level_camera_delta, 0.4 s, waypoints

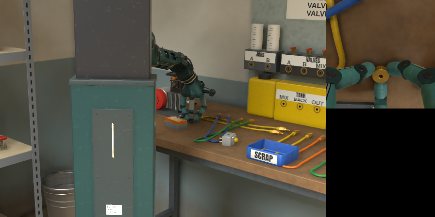R 122 489 1805, 0 100 1, -93 0 -36, 21, tips 0 -19 152, 16 9 152, -16 9 153. Base. Camera 505, 0 24 97, 100 -1 0

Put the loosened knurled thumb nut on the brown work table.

R500475500499503500513t500494500i505503500m494503500 B500500500
